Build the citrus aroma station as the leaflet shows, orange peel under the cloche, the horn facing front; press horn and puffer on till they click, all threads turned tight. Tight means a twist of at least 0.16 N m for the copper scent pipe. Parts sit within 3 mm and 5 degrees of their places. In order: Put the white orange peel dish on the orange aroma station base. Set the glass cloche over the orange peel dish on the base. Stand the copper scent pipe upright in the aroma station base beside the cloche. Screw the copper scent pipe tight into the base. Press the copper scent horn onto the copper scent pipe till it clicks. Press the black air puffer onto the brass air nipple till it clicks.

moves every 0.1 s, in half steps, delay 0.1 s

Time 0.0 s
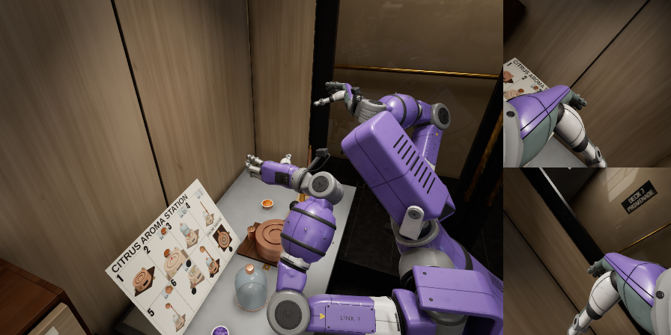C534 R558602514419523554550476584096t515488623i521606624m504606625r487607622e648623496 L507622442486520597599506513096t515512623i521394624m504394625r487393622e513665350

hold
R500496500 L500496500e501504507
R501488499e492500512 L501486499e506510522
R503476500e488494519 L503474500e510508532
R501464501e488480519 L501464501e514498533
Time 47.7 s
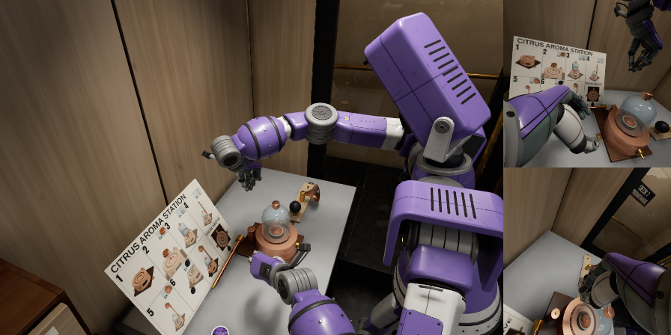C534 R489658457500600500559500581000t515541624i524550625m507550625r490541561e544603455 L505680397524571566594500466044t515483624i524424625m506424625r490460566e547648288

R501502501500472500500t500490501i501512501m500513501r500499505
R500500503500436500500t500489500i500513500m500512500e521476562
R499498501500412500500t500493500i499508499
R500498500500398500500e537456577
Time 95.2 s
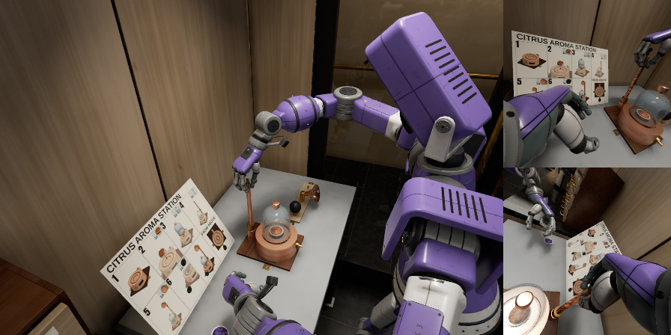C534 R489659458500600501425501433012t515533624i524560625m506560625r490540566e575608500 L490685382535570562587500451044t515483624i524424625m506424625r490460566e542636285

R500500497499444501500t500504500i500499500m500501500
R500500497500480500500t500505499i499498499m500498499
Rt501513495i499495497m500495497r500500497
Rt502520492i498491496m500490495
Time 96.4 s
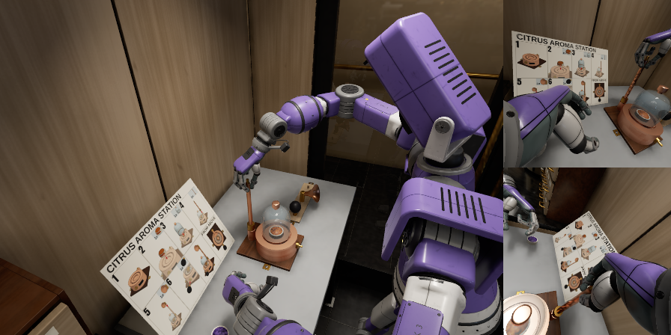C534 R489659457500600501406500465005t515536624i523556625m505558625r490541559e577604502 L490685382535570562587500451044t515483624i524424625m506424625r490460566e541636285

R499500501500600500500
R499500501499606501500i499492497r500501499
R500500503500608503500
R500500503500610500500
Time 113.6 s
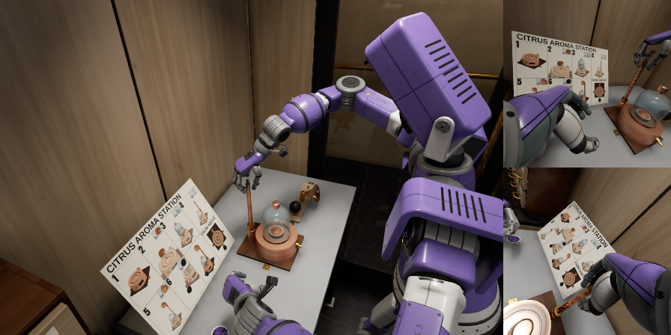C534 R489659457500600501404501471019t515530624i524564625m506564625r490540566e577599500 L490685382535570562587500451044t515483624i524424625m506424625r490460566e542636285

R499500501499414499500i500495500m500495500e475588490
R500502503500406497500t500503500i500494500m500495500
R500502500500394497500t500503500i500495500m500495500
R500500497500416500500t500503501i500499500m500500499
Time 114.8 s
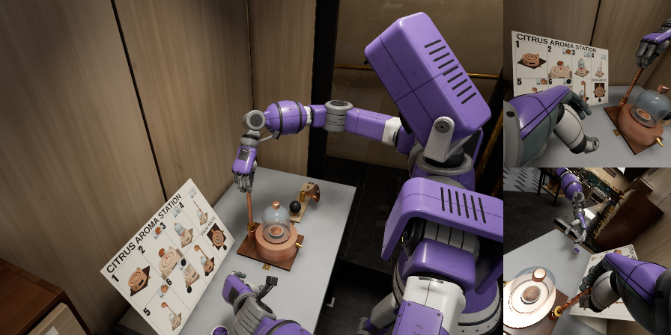C534 R489659458501600501451501413006t515535624i524555625m506557625r490540561e569615496 L490685382535570562587500451044t515483624i524424625m506424625r490460566e542636285

R500500500499592501500t502516494i498493497m499492496e536462524
R500500500499588501500t503518494m499491496r500501497
R500498500499588501500t503519493i498492497m500491496r500501498e504476502
R500498500499594501500
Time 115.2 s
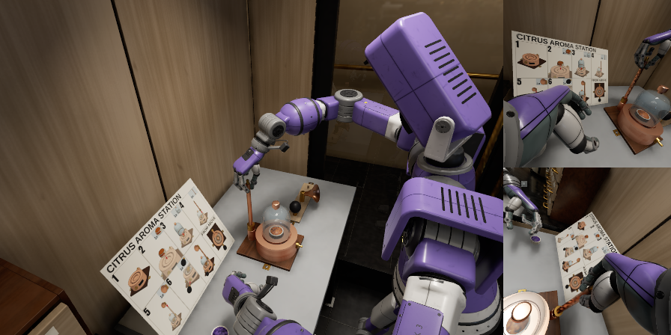C534 R489659457500600501408501462006t515535624i524555625m506557625r490541558e577608502 L490685382535570562587500451044t515483624i524424625m506424625r490460566e542636285

R500500500500600500500m500490495r500501499
R500500500500606500500
R500498500500612500500e440488449
R499498501501614501500t505516494i498494497
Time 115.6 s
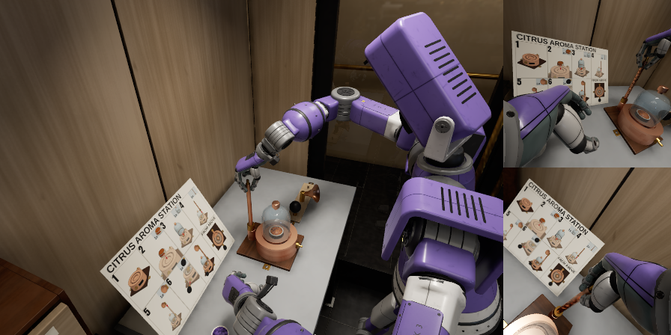C534 R489659457500600500405500531005t513536623i524554625m507558625r490543556e571606498 L490685382535570562587500451044t515483624i524424625m506424625r490460566e542636285

R500498503501614501500t507511497i498497499m499491496r500501500e429494427
R501498504500614500500t509513496m499490495
R503498503501614499500t510515495i498498499m499488494e436494415
R504500502501594499500t508513495m499489495e451482423
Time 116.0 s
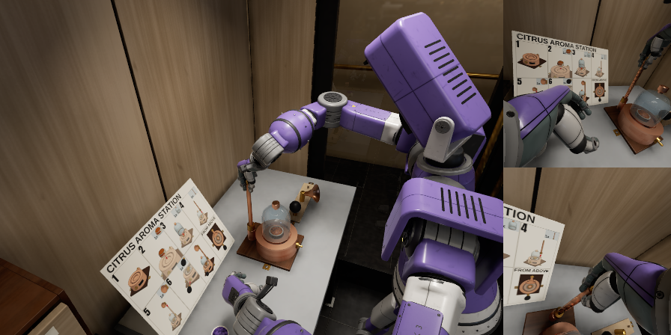C534 R488659457499600500457500590005t512536623i524553624m507559626r490543556e558605484 L490685382535570562587500451044t515483624i524424625m506424625r490460566e541636285

R506500503501552499500t505515494m499488494
Rt501515494i499497499m498485493
Rt498514495
R508498500t497515494i500497499
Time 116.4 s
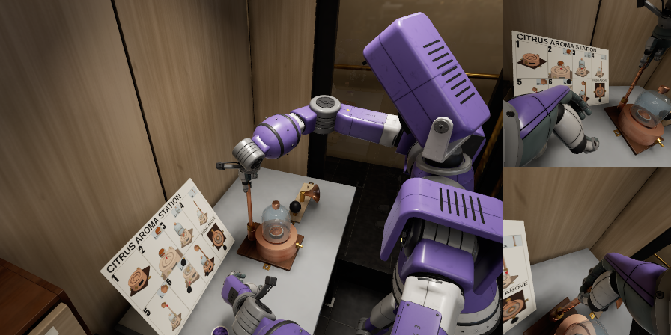C534 R488659457499600501498499600002t520539623i523552624m507559625r490543556e551603473 L490685382535570562587500451044t515483624i524424625m506424625r490460566e541636285

Rt498509497i500498499m500492497
R508500500499498499500t500501500i499500500m501500500
R508500500499480499500t500499500i499501500m501501500
R508500500499448499500t500499500i500502500m501502500
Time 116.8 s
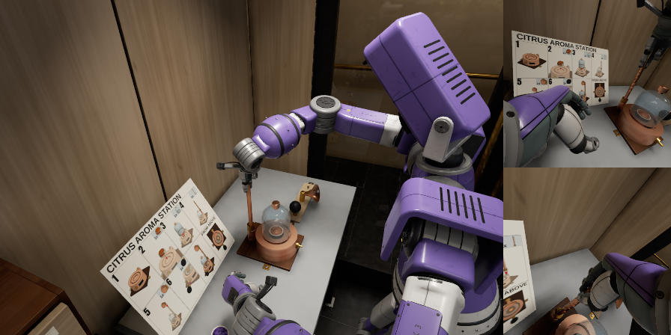C534 R488659457499600501498499600002t520538623i523552624m506559626r490543556e551603473 L490685382535570562587500451044t515483624i524424625m506424625r490460566e541636285

R507500502499424499500t499498500i500502500m500502500e540482559
R506500500499410499500t499498500i500502500m500503500
R506502500499408499500t496490500i500511500m500508500r500498503
R503502500499404499500t494482500i501519499m500512499r500499505e559496565
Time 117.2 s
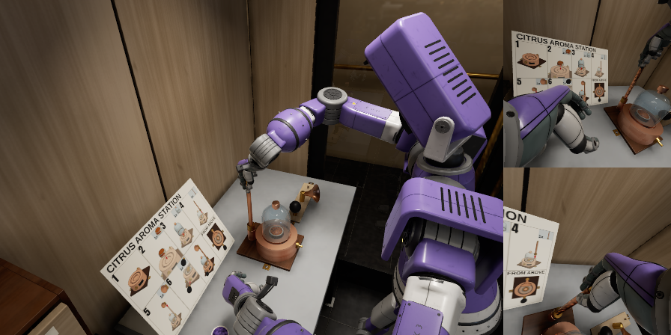C534 R488659458500600501455499589009t521535623i523557625m506562626r490543556e558601483 L490685382535570562587500450044t515483624i524424625m506424625r490460566e542636285

R501502499500406500500t495483500i500520499m500511499r500499505
R501500499500406500500t497492501i500510501m500506500r500499505
R504500507499422499500t499499501i500501501r500499505
R507492526499456501500r500499504
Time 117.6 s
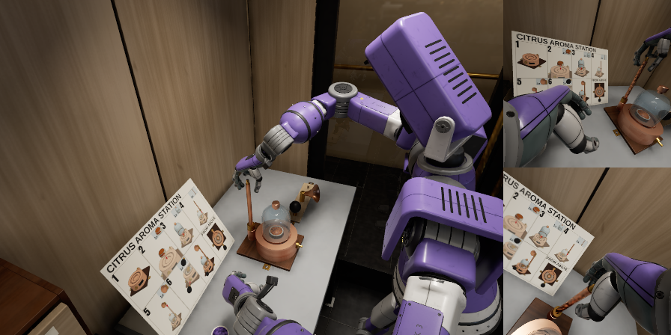C534 R489659458500600502407500536043t515518624i524577625m506574625r490541563e569601495 L490685382535570562587500451044t515483624i524424625m506424625r490460566e542636285

R508496539494480500500
R506514543486486496500e534510526
R502536536479482492500
R496550520475478490500
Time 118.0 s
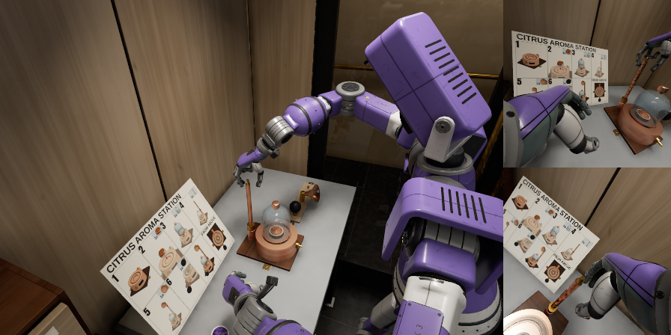C534 R490660464501600497402502521040t515519625i524575625m506574625r490541566e577603501 L490685382535570562587500451044t515483624i524424625m506424625r490460566e542636285

R491556502474478492500
R490558495472478493500
R489560494471476491500
R487560495472476490500
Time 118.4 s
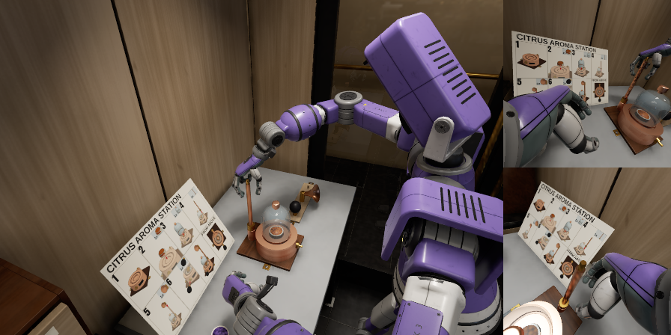C534 R489671465510597480401511504040t515519625i524574625m506574625r490541566e578611503 L490685382535570562587500451044t515483624i524424625m506424625r490460566e541636285

R487562495472476490500
R489562494474476492500
R489562494474476492500
R489558494476478492500
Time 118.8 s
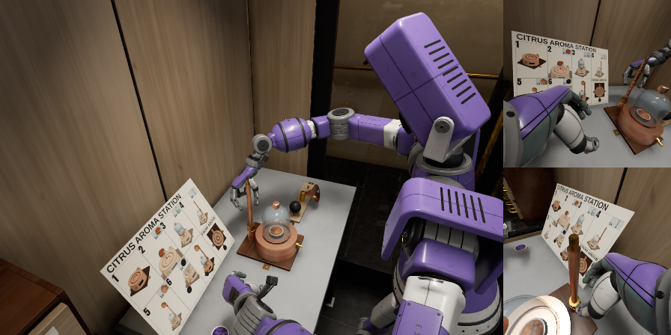C534 R487685463524589462403518482040t515519625i524574625m506574625r490541566e572624498 L490685382535570562587500451044t515483624i524424625m506424625r490460566e541636285

R493554493479480492500
R496546490485486495500
R501540489489490497500
R506534486
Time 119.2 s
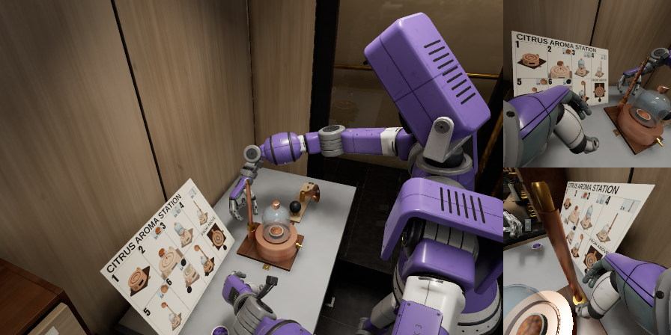C534 R486694462533582454407519468040t515519625i524574625m506574625r490541566e564634486 L490685382535570562587500451044t515483624i524424625m506424625r490460566e541636285

R511530485499498499500
R512528486
R509524489
R503512494
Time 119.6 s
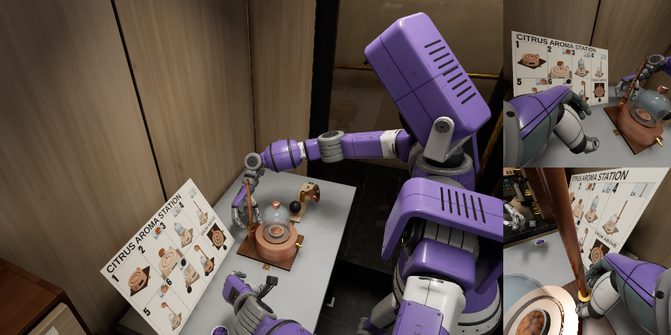C534 R488701458535581452408519465040t515519625i524574625m506574625r490541566e563639484 L490685382535570562587500451044t515483624i524424625m506424625r490460566e541636285

hold
hold
Rt500505500i500496500m500495500
Rt500511500i500490500m500489500
Rt500512500i500489500m500488500
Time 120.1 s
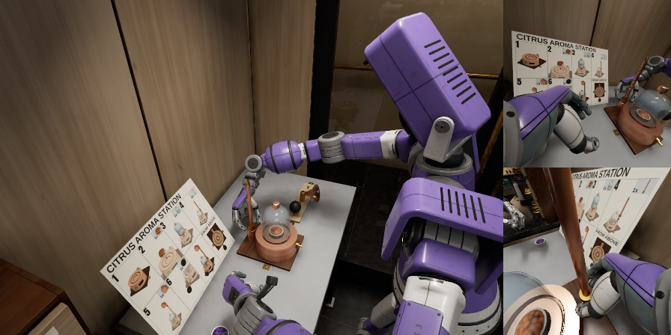C534 R488702458535581453408519465038t515520625i524574625m506573626r490541566e564639484 L490685382535570562587500451044t515483624i524424625m506424625r490460566e541636285

Rt500511500i500489500m500494500
Rt500505498i499500499m500496498
Rt501517494i499497498m499491495r500500498
Rt503528488i498491496m499485493r500500497
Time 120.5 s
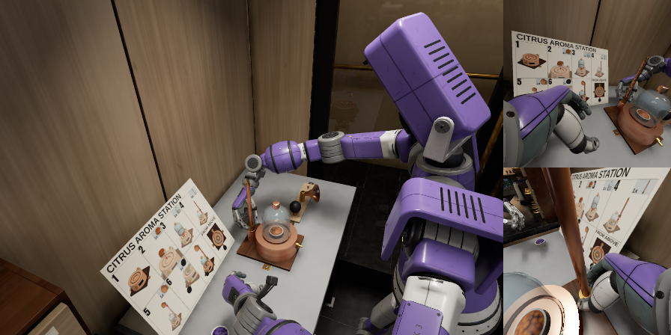C534 R488702458535581452408519465021t515528625i524563625m507567626r490541566e564639484 L490685382535570562587500451044t515483624i524424625m506424625r490460566e541636285

Rt503528488i498489496m499484493
Rt503529488i498488496m499481493r500500497
Rr500500497
hold
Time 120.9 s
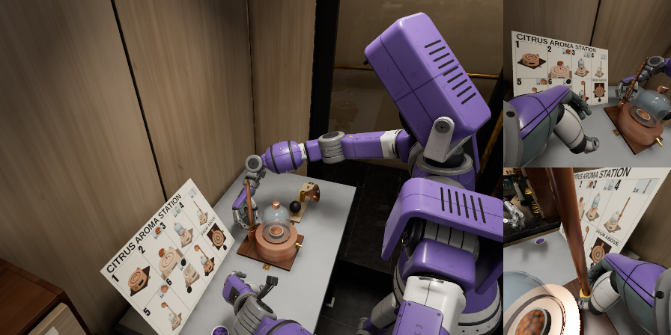C534 R489702458535581453408519465019t515530624i523562624m506567625r490541562e564639484 L490685382535570562587500451044t515483624i524424625m506424625r490460566e541636285

Rt503530488r500500497
hold
R500500503500508500500e507492510
R501500504500522500500r500501498
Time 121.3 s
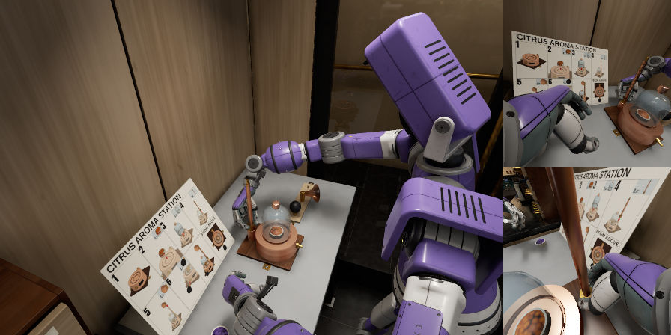C534 R489702457535581452408519465019t515530624i523562624m505566626r490541559e564639484 L490685382535570562587500451044t515483624i524424625m506424625r490460566e541636285

R501500504501534499500
R501500504500540497500
R503500506500540500500i499490497m500482492r500501499
R503500506500540500500
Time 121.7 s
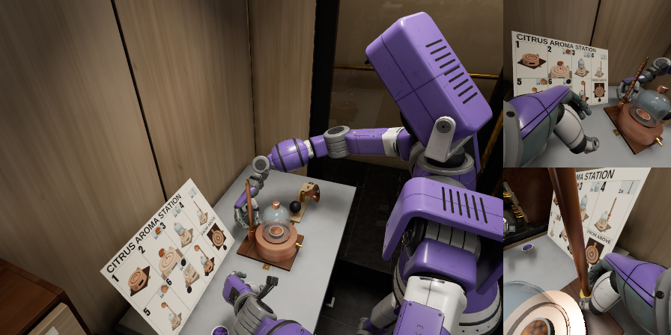C534 R489702457525581447403519484019t513530624i523561624m506567626r490542557e571638491 L490685382535570562587500451044t515483624i524424625m506424625r490460566e542636285

R503500506500540500500
R501500504500542500500t508529488m499480491r500501499e521470527
R501500507500542500500
R501500507500542500500
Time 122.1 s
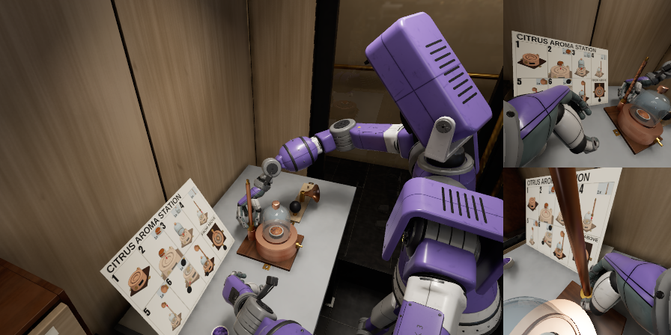C534 R489702457511581442402519507018t511531623i523561624m507567626r490543556e577634498 L490685382535570562587500451044t515483624i524424625m506424625r490460566e542636285

R503500506500540500500
R503500506500540500500t511529488m497479490
R501500507500534500500e504486507
R501500507500520500500t513528489i498490496m497478489
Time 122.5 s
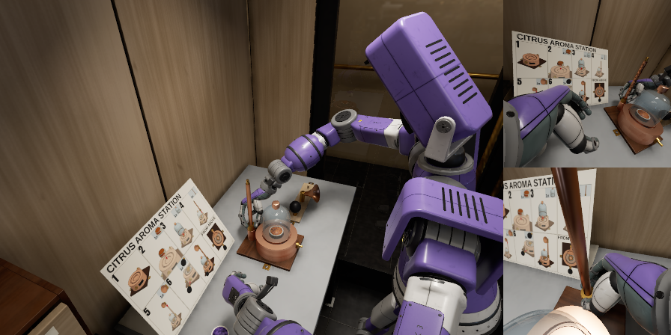C534 R489702457493581442409519537018t510532623i524561625m508568627r490543555e579628501 L490685382535570562587500451044t515483624i524424625m506424625r490460566e542636285

R500500508500510500500
Rt515528489m498477489
hold
Rt516528488
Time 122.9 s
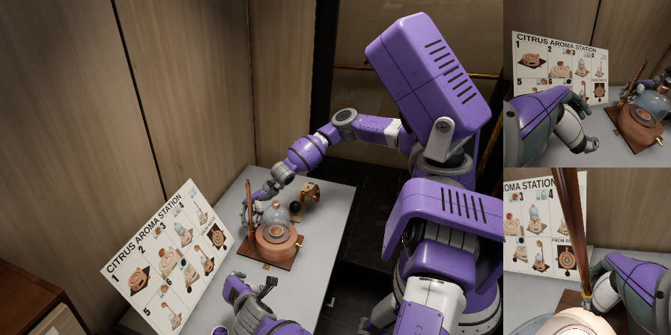C534 R489702457488580442412518543018t509532623i524561624m507569627r490543555e579627501 L490685382535570562587500451044t515483624i524424625m506424625r490460566e542636285

Rt510516495i499495498m499486495
R498498510t501502500i500499500m500499500
Rt500499500i500501500m500501500
R500498508t500499500i500502500m500502500
R500498506t500499499m500502499
R500496503t500499500i500502500m500503500
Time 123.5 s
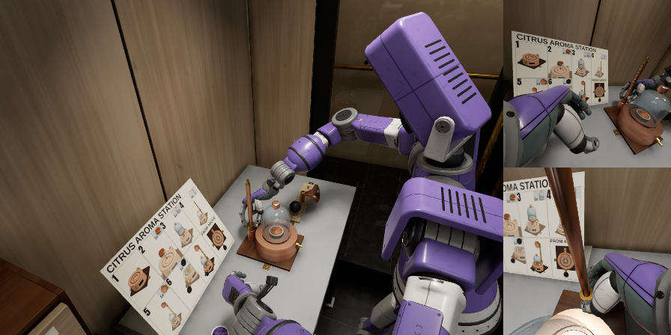C534 R489701458487581442412518545024t508528623i524564625m507570627r490543555e579627502 L490685382535570562587500450044t515483624i524424625m506424625r490460566e541636285

R500496500t503494500i500506500m500504499r500498503
Rt506493501i499507500m499501499r500499505
Rt506495501i500505500m499499499r500499505
R500500500t503499501r500499506
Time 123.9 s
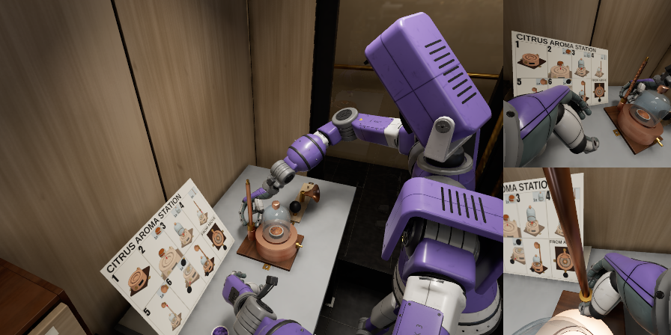C534 R489701458487581442413518545034t512522624i524570625m506573626r490542559e579627502 L490685382535570562587500451044t515483624i524424625m506424625r490460566e542636285

Rr500499505
R504496507t501497500i500504500m500503499r500499504
R510488523m500503500
R522476542501496501500r500499501
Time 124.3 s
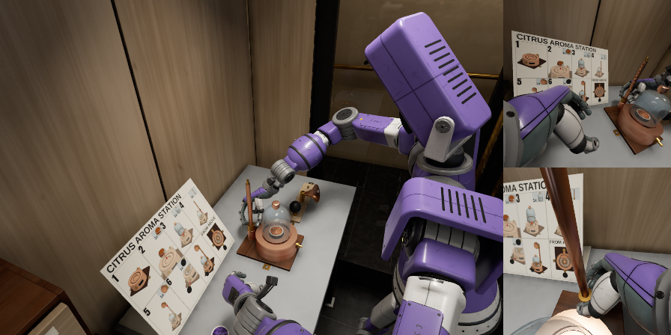C534 R489701458487581442413518545036t514521624i524572625m506573625r490541565e580627502 L490685382535570562587500451044t515483624i524424625m506424625r490460566e542636285

R535464557504486502500t500499500
R547456560506478503500
R552454555508470506500
R556460549510464508500t500502500m500498499
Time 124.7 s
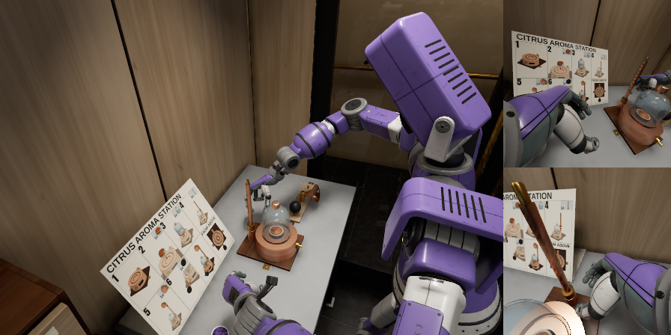C534 R497693470492582444408515536041t515519624i524575625m506575626r490540566e588621507 L490685382535570562587500451044t515483624i524424625m506424625r490460566e542636285

R557474548511462506500t501511499i499496500m500494499r500500499
R557490548511462506500t500502500i500500501m500499500r500500501
R560502551511462506500t501511498i499495500m500495499r500501499
R561508553510462508500t500496500i501500500m500501500r500500501
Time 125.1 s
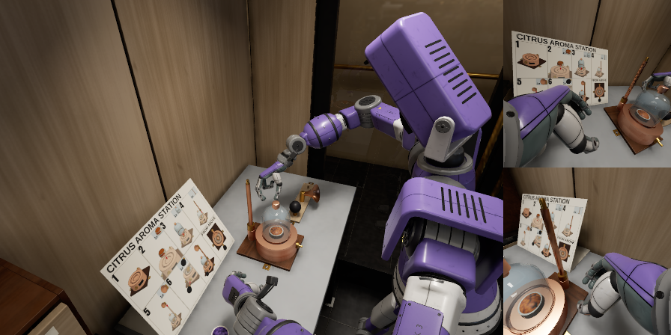C534 R507688479500586449402509515032t515525624i523573625m506571625r490540565e601620512 L490685382535570562587500451044t515483624i524424625m506424625r490460566e542636285

R562514554510462508500e539512505
R562518554511462506500i500502500m500503501
R562522554511462506500
R564524553511462506500
